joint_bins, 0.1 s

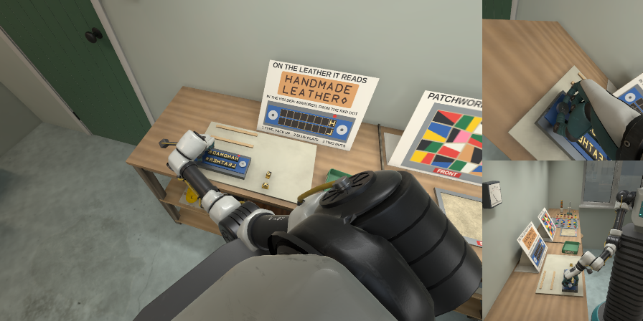R joints 22 -6 65 -34 -62 52, 557 -248 37, 0 0 -100, 74 -67 0, 12, tips 18 28 106, 18 65 107, 6 45 63, -10 43 56, -22 42 51. Torso joints 447. Base. Head -38 55. Camera 49 -48 739, 45 -36 -82, -62 -78 0

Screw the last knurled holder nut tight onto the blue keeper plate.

129 127 124 122 126 140 0 128 128 128 128 128 128 128 128 128 128 128 128 128 128 128 128 128 128 128 128 128
